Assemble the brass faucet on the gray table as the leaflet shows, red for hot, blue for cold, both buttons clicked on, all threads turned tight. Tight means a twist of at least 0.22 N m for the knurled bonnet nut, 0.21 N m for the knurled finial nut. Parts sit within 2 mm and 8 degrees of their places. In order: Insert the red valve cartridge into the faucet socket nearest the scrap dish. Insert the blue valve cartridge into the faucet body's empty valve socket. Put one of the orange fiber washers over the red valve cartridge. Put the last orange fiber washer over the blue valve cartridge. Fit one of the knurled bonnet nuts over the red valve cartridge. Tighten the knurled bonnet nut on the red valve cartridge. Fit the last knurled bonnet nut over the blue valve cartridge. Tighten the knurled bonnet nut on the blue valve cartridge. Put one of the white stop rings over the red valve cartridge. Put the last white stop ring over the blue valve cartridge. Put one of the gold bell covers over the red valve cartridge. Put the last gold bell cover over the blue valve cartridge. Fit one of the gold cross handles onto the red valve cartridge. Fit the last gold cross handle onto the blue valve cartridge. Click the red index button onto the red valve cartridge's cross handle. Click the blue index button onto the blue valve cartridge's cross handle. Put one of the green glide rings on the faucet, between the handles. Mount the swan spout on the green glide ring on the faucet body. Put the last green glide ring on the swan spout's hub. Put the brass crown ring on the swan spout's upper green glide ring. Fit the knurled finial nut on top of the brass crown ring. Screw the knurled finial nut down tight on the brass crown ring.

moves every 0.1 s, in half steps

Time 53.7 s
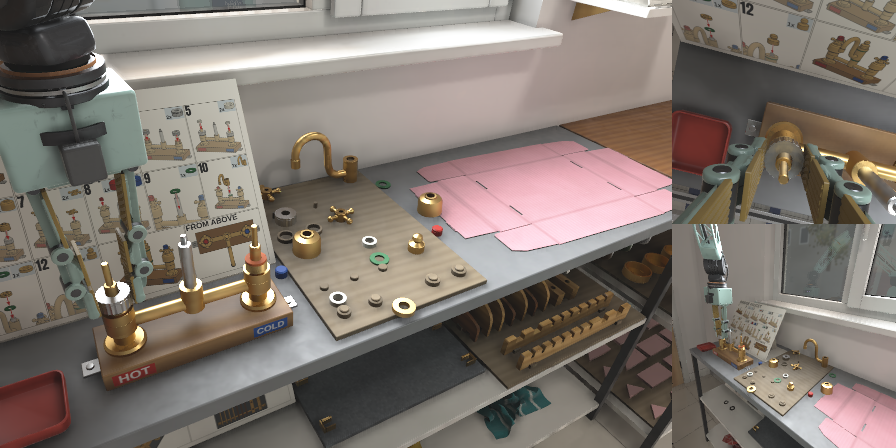C534 R439598364500600500586500551037e511422345

R501500501500584500500
R501500501501582501500
R500500500500582500500
R500500500500582500500
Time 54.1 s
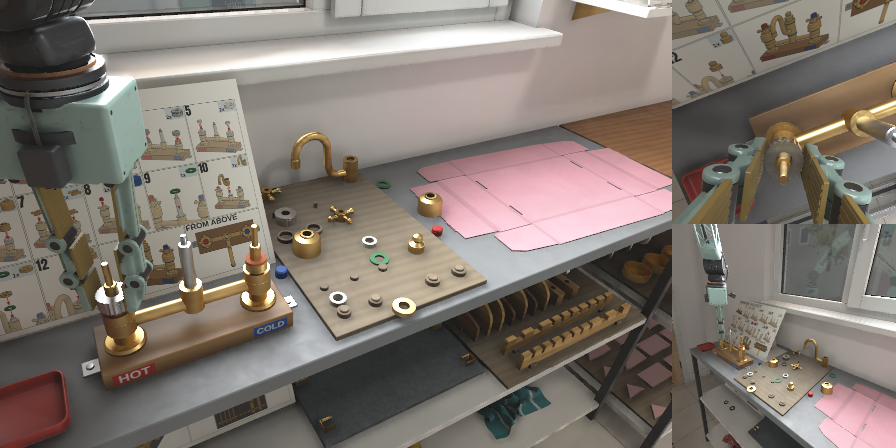C534 R439598364500600500600500492037e511422345

R501500501500582500500
R501500501500582500500
R501500501500582500500
R500500500500582500500
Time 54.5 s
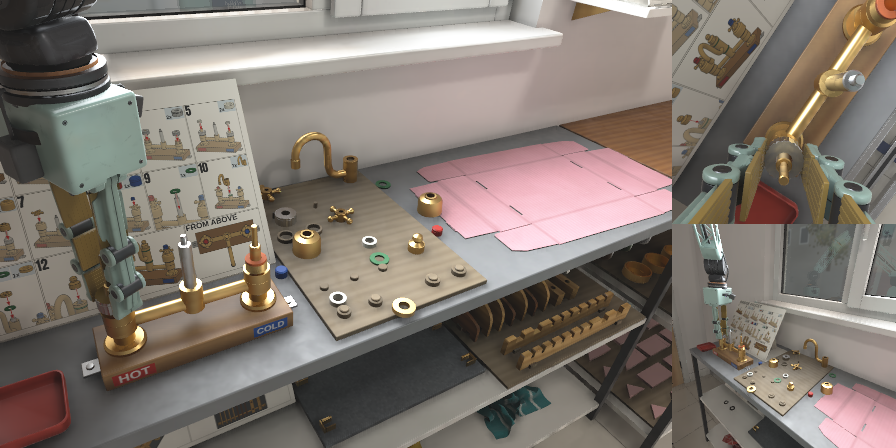C534 R439598364500600500577500436037e511422346

R500500500500582500500
R500500500500584500500
R501500501500584500500
R501500501500578500500
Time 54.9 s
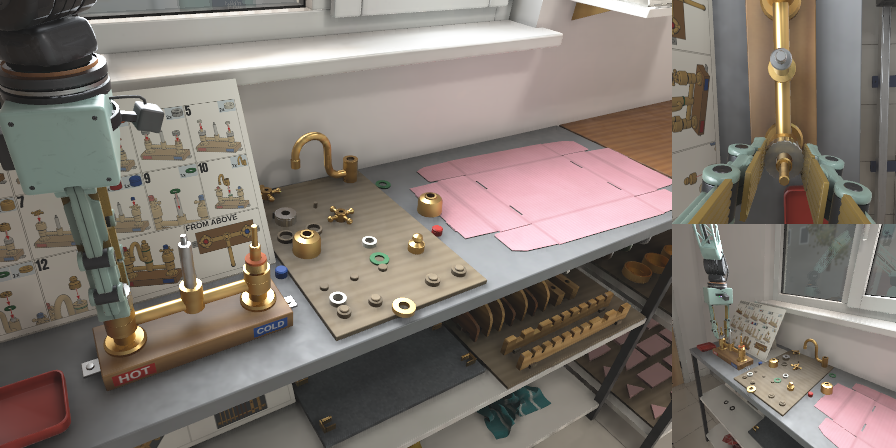C534 R439598364500600500527500404037e511422346

R501500501500564500500
R500500500500546500500
R500500500501524499500
hold
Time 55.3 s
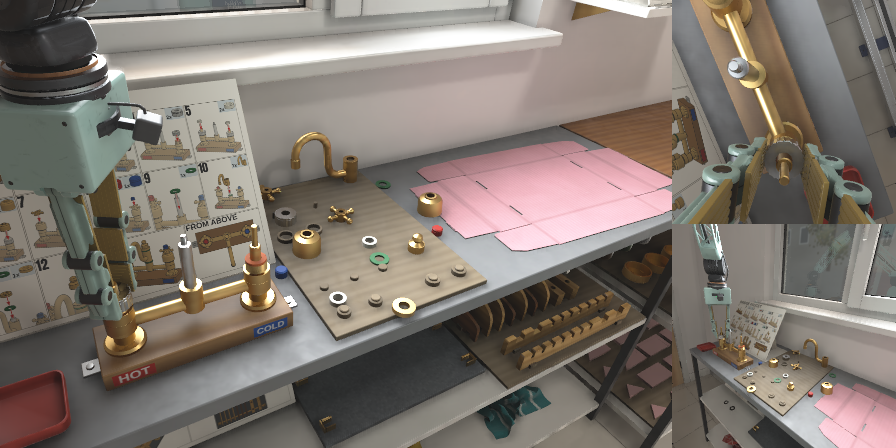C534 R439598364500600500498500400037e511422345

hold
R501500501500504500510
R501500501500504500506
R501500501500486500500
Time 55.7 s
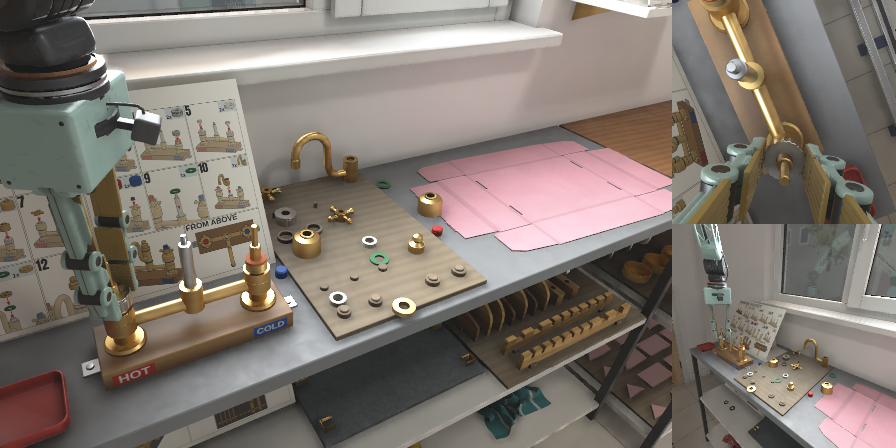C534 R439598364500600500497500400045e511422345

R500500500500464500500
R499500499500440500500
R499500499500424500500
R500500500500416500500
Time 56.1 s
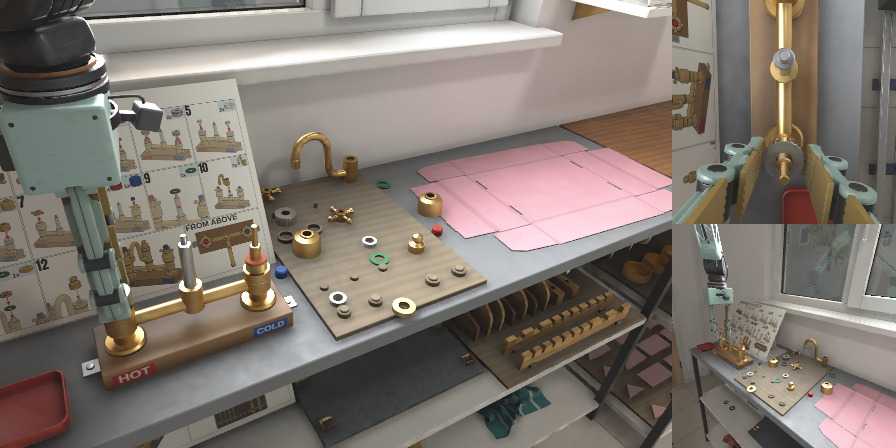C534 R439598364500600500543500410044e511422345

R500500500500416500500
R500500500500416500500
R500498500500416500500
R500500500500416500500
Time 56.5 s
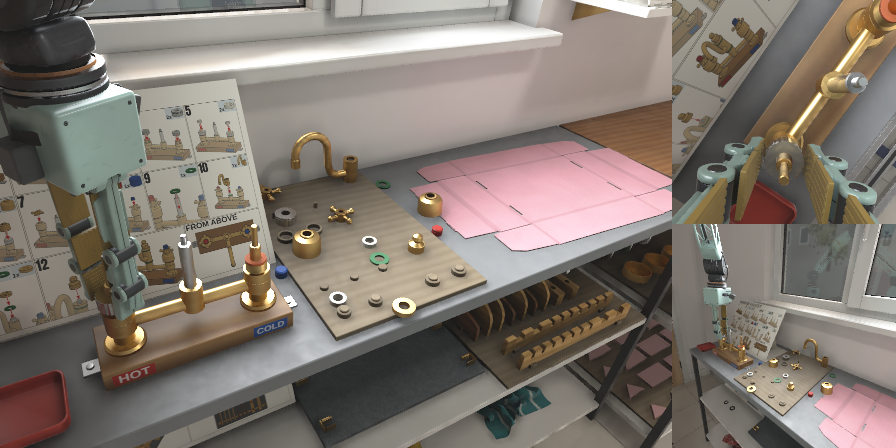C534 R439598364500600500588500452044e511422345

R500500500500416500500
R500500500500418500500
R500498500500418500500
R500498500500416500500
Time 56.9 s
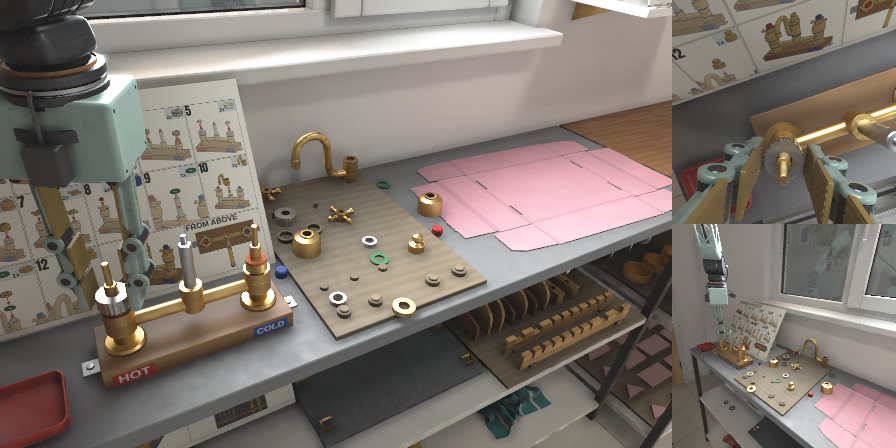C534 R439597364500600500599500511044e511421345

R500500500500416500500
R500500500500416500500
R500500500500416500500
R500500500500416500500
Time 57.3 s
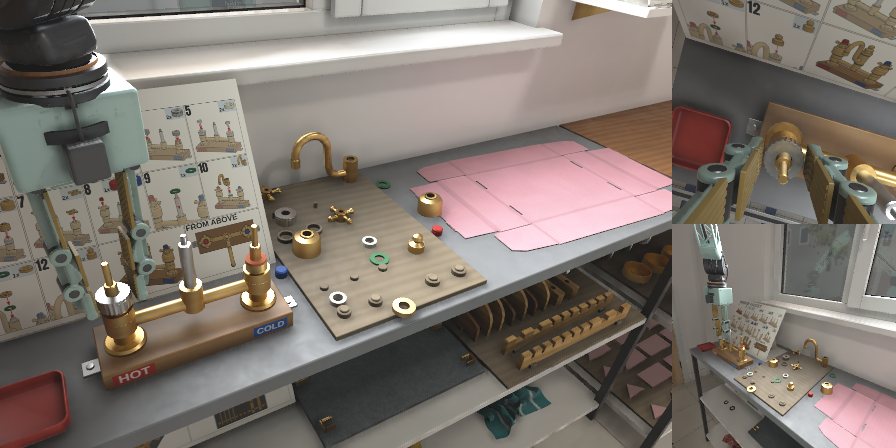C534 R439597364500600500574500567044e511421345

R500500500500416500500
R500500500500418500500
R500500500500416500500
R500500500500416500500
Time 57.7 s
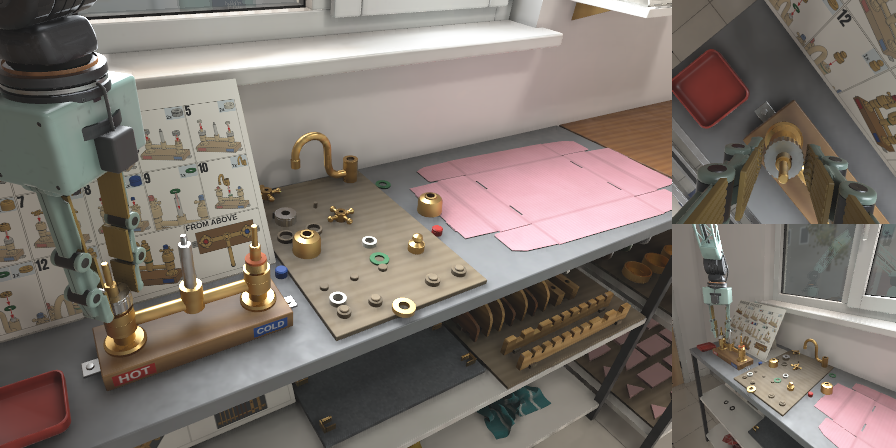C534 R439597364500600500521500598044e511421345

R500500500500416500500
R500500500500416500500
R500500500500416500500
R500500500500418500500
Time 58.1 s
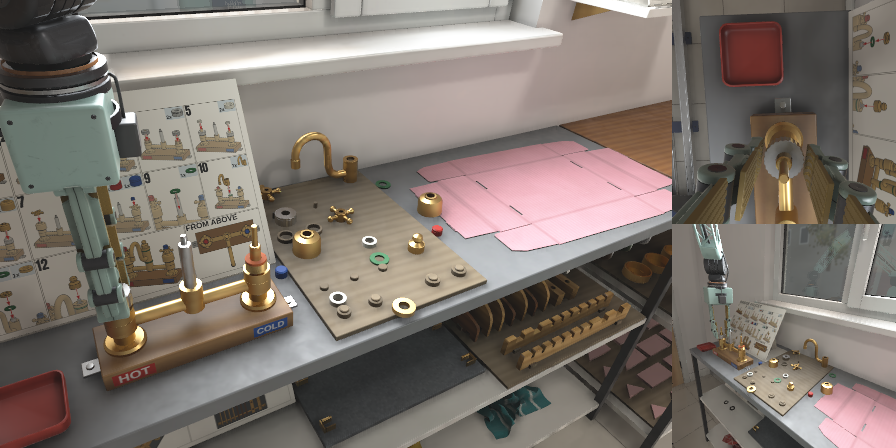C534 R439597364500600500460500592044e511421346

R500500500500416500500
R500500500500416500500
R500500500500416500500
R500500500500416500500
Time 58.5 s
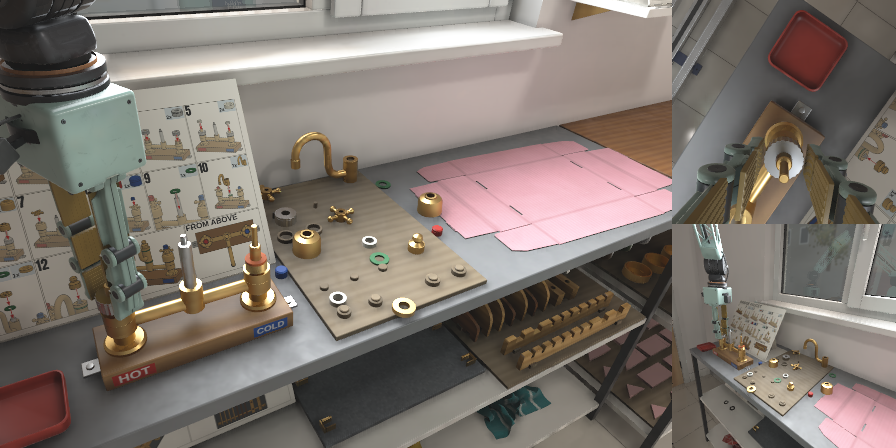C534 R439597364500600500414500552044e511422346

R500500500500418500500
R500500500501418501500
R500498500501416501500
R500498500500416500500
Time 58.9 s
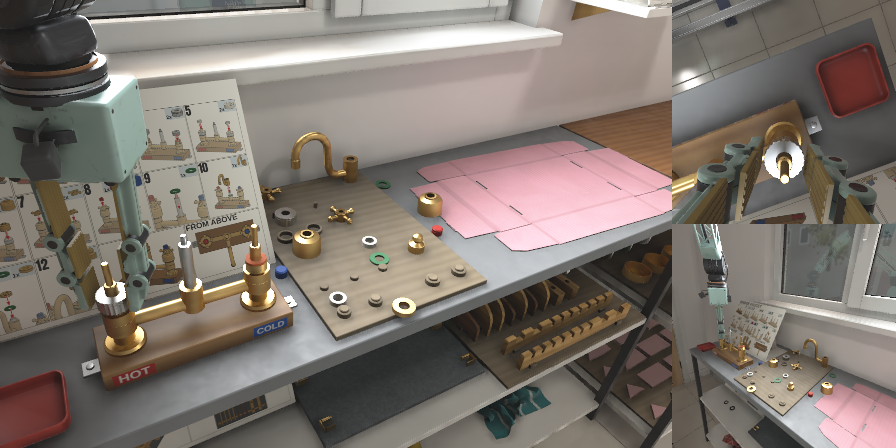C534 R439597364500600500400500492044e511421345

R500500500500416500500
R500502500500418500500
R500500500500416500500
R500498500500420500500
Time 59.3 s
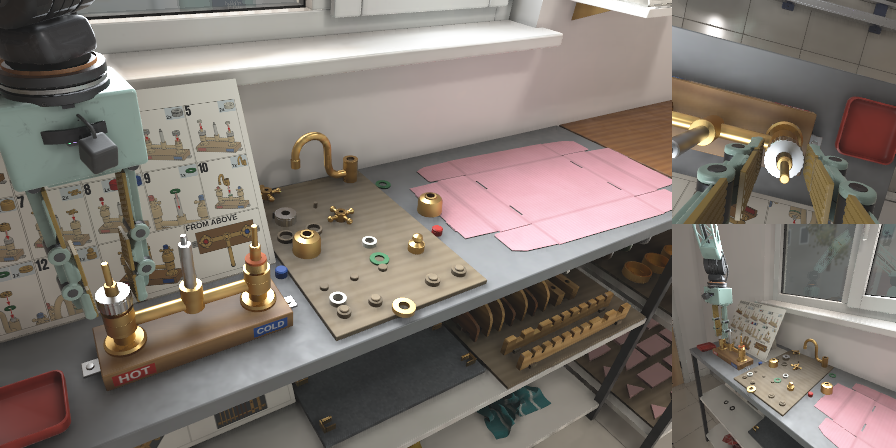C534 R439597364500600500423500436044e511421345

R500500500500432500500
R500500500500448500486
R500500500500468500500
R500500500500490500500
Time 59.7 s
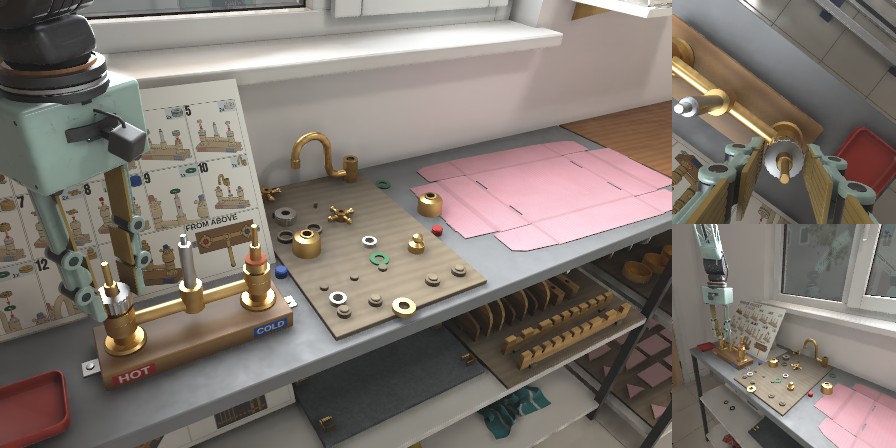C534 R439597364500600500448500414038e511421345

R500500500500516500500
R500500500500540500500
R500500500500562500500
R500500500500576500500
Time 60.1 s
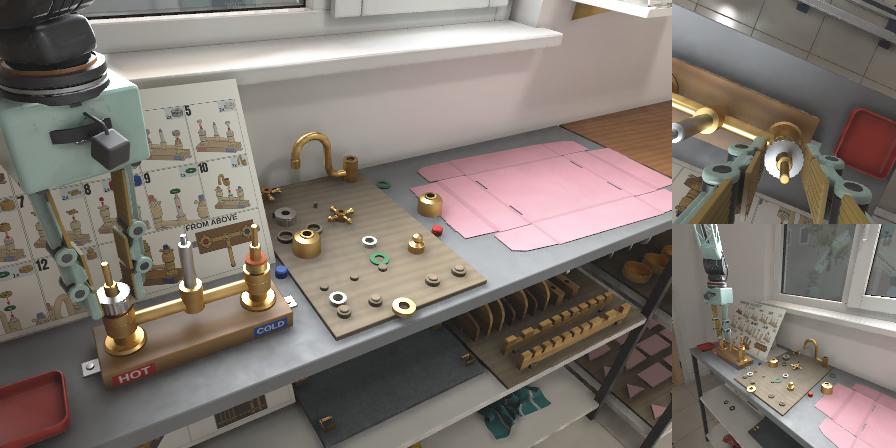C534 R439597364500600500423500436037e511421345

R500500500500584500500
R500500500500584500500
R500500500500584500500
R500500500500584500500
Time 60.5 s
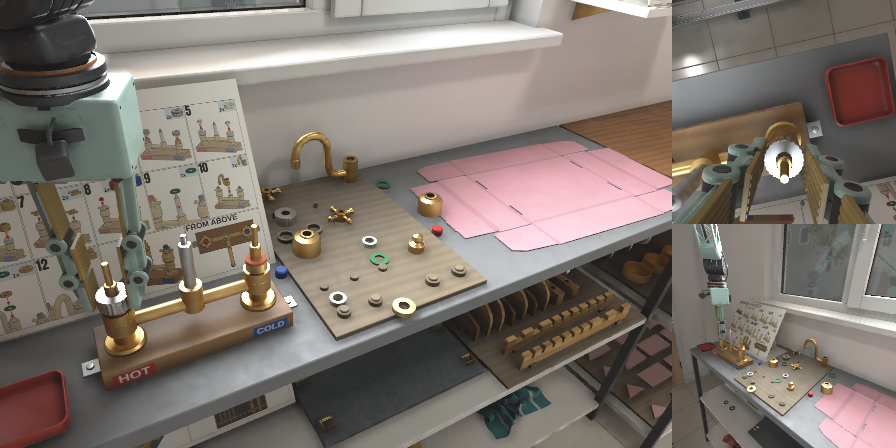C534 R439597364500600500400500493037e511421345

R500500500500584500500
R500500500500582500500
R500500500500582500500
R500500500500584500500
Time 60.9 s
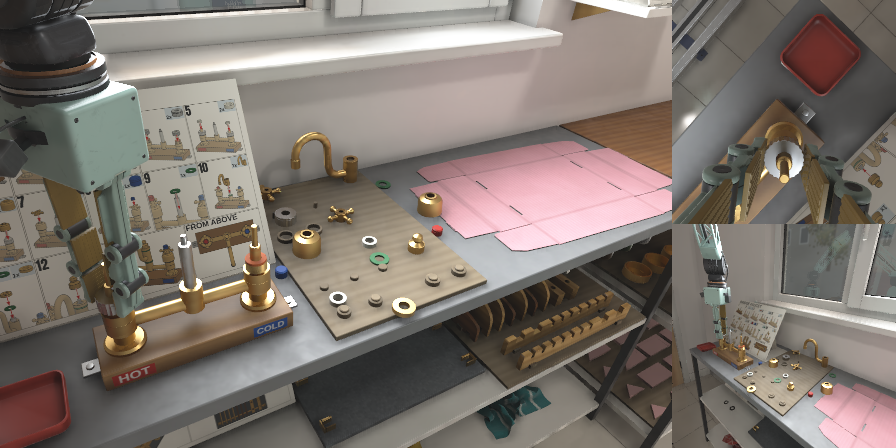C534 R439597364500600500414500552037e511421345

R500500500500584500500
R500500500500584500500
R500500500500582500500
R500500500500582500500
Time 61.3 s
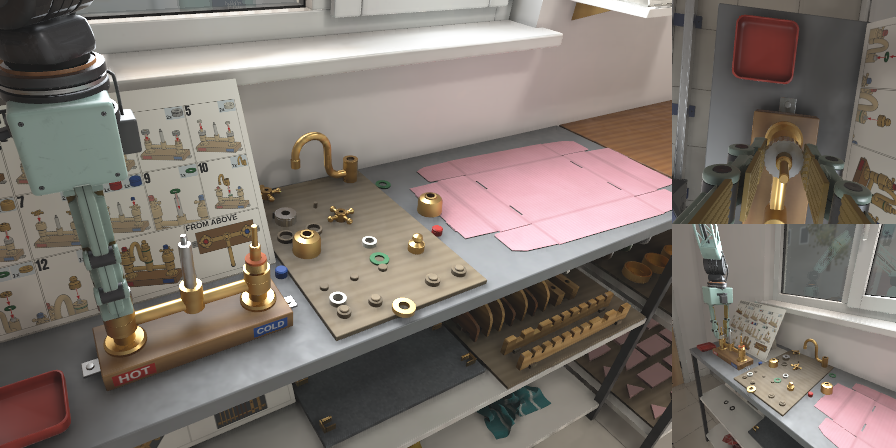C534 R439597364500600500460500592037e511421345

R500500500500584500500
R500500500500584500500
R500500500500584500500
R500500500500584500500
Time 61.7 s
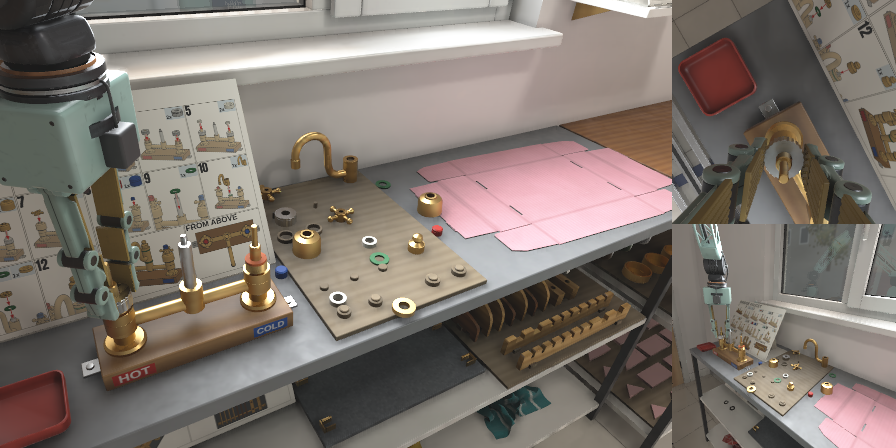C534 R439597364500600500521500598037e511422345

R500500500500584500500
R500500500500584500500
R500500500500584500500
R500500500500582500500
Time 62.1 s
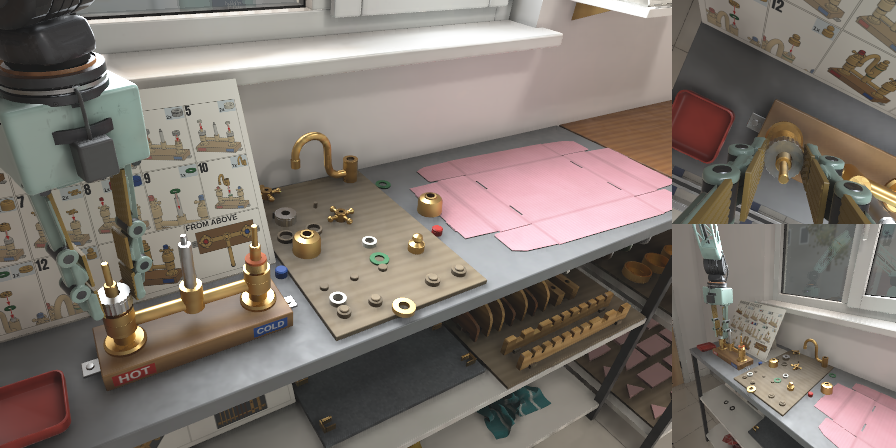C534 R439597364500600500574500567037e511422345

R500500500500582500500
R500500500500584500500
R500500500500584500500
R500500500500584500500
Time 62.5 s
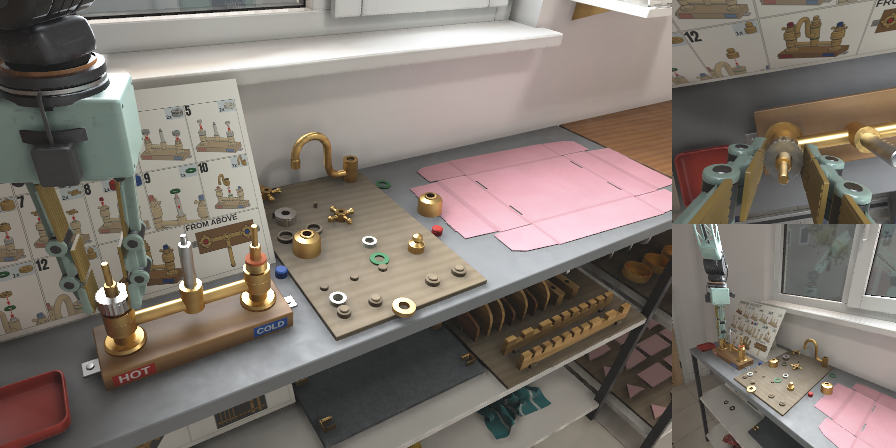C534 R439597364500600500599500513037e511422345

R500500500500584500500
R500500500500584500500
R500500500500582500500
R500500500500582500500
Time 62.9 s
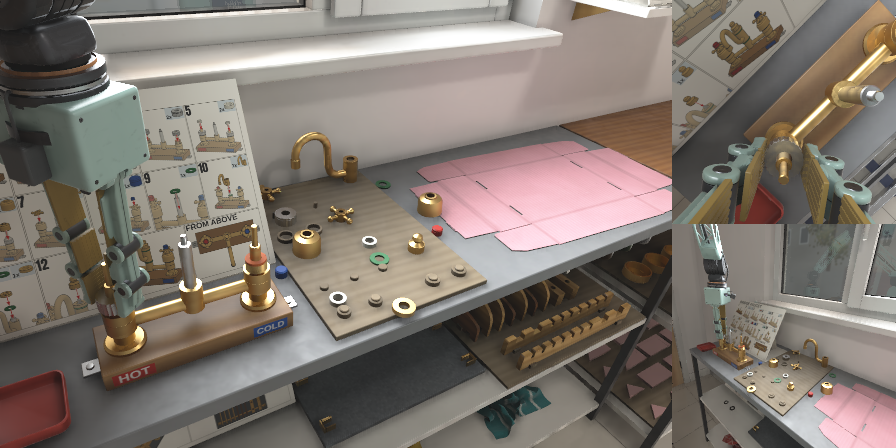C534 R439597364500600500588500453037e511422345

R500500500500584500500
R500500500500584500500
R500500500500584500500
R500500500500584500500
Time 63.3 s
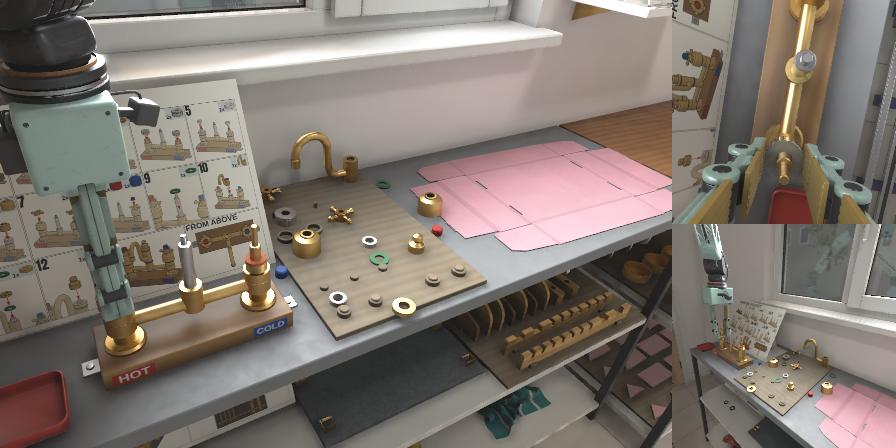C534 R439598364500600500544500410037e511422345

R500500500500582500500
R500500500500570500500
R500500500500554500500
R500500500500530500500
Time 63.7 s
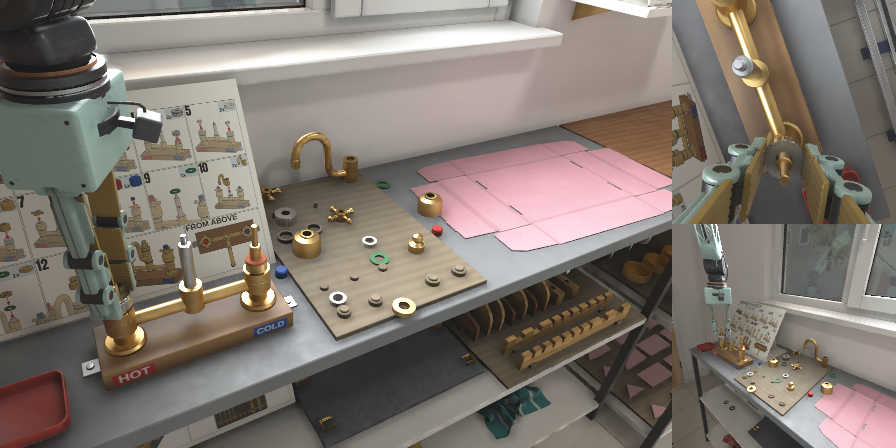C534 R439598364500600500499500400037e511422345

hold
R500500500500502500500
hold
hold
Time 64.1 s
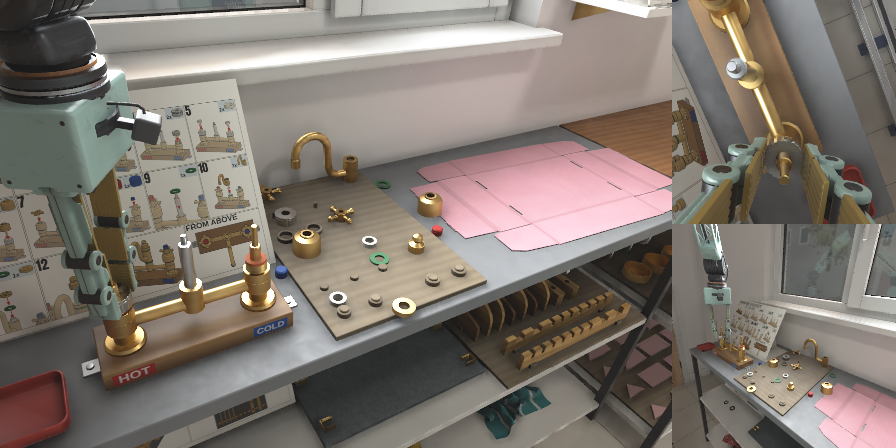C534 R439598364500600500497500400037e511422345

R500500500500504500510
R500500500500504500506
R500500500500486500500
R500500500500462500500
